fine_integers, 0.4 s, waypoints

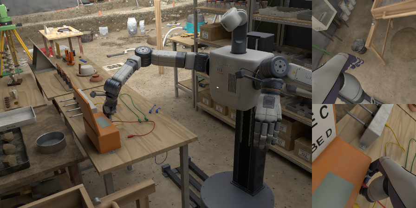R 597 -424 853, 13 22 -97, -20 -95 -25, 10, tips 13 34 124, 24 58 126, 7 59 125, -10 43 56, -22 42 51. L 481 414 1073, -8 -14 -99, -83 -53 15, 96, tips 15 12 123, 21 -106 124, 4 -106 125, -13 -107 122, -28 -104 102. Base. Camera 1257 889 1600, -55 -73 -42, -78 63 -7
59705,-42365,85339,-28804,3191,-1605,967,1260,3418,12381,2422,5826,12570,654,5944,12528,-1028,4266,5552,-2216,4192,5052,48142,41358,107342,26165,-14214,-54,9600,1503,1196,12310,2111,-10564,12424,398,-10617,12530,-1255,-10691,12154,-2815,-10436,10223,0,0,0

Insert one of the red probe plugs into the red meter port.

59684,-42306,85304,-28801,3162,-1588,2707,1450,2599,12371,2421,6829,12462,609,6690,12513,-1028,4166,5952,-2216,4092,5352,48172,41384,107318,26164,-14215,-52,9600,1501,1195,12310,2112,-10563,12425,398,-10616,12531,-1257,-10692,12153,-2816,-10435,10224,7,2,7
